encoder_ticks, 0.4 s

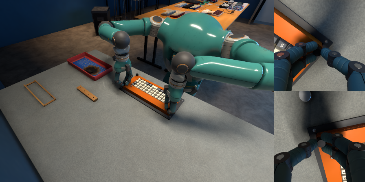R joints 111 61 -60 104 93 -101 -102, 515 -141 44, 0 -1 -100, -99 17 0, 5, tips 0 -11 145, 12 11 146, -12 11 147. L joints 121 64 -75 103 -80 91 103, 516 136 45, 0 0 -100, 82 58 0, 6, tips 0 11 145, 12 -11 146, -12 -12 147. Torso joints 315. Base. Camera 889 248 501, -56 -45 -69, -63 77 1
3306,2740,1360,3226,3110,903,888,5,0,-11,145,12,11,146,-12,11,147,3424,2771,1195,3224,1133,3087,3214,6,0,11,145,12,-11,146,-12,-12,147,315,0,0,2048

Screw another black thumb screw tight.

3301,2746,1357,3234,3108,912,1483,0,0,-2,141,12,3,143,-12,3,144,3390,2757,1233,3219,1116,3106,2619,0,0,1,141,12,-4,144,-12,-5,144,319,0,0,2048
